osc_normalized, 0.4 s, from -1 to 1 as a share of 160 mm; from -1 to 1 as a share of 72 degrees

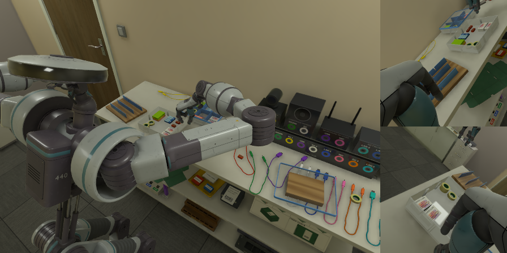R 654 -11 93, 2 1 -100, -29 96 1, 9, tips 21 38 154, 23 81 155, 9 54 93. L 391 561 162, 0 -1 -100, -87 49 0, 45, tips 21 -13 153, 21 -102 155, 9 -55 93. Base. Camera -162 -666 943, 60 46 -65, 58 -82 -5

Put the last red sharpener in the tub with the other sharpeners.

[-0.016, -0.706, 0.000, 0.000, 0.002, 0.300, 0.87, 0.001, -0.003, -0.006, 0.000, 0.000, 0.000, 0.000, 0.000, 0.000, 0.000, 0.000, 0.000, 0.000, 0.000, 0.000, 0.25, 0.000, 0.000, 0.000, 0.000, 0.000, 0.000, 0.000, 0.000, 0.000, 0.000, 0.000, 0.000]
